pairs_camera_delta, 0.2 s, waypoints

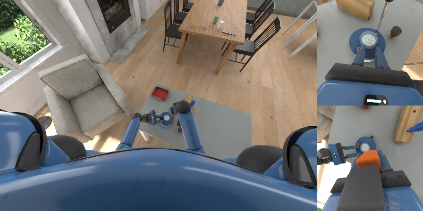R 108 41 769, -9 14 99, 97 -21 11, 46. L 26 118 900, 81 12 57, 19 87 -46, 30. Base. Camera 932, 0 -47 -88

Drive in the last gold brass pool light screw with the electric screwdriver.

R: position x=+0 y=-1 z=+1 rotation rx=+0.1 ry=+0.3 rz=+0.4 grip=-10 | L: position x=+0 y=+6 z=+7 rotation rx=-0.3 ry=-0.9 rz=+0.6 | base forward=+0 left=+0 turn_left=+0.0
